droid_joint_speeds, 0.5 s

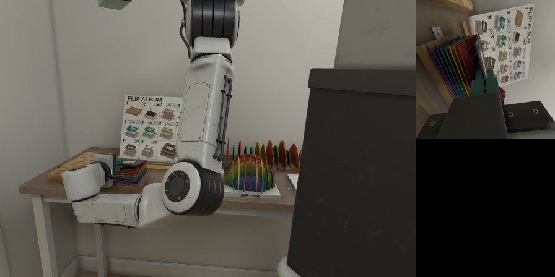R joints -151 33 125 93 -117 -63 14, 640 162 62, 81 -56 -14, 12 -8 99, 7. Torso joints 488. Base. Camera -209 325 372, 83 -50 -25, -51 -86 4

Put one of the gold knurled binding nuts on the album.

[-0.05, 0.06, -0.03, -0.02, -0.05, -0.09, 0.04, 0.91, 0.000, 0.000, 0.000, 0.000]
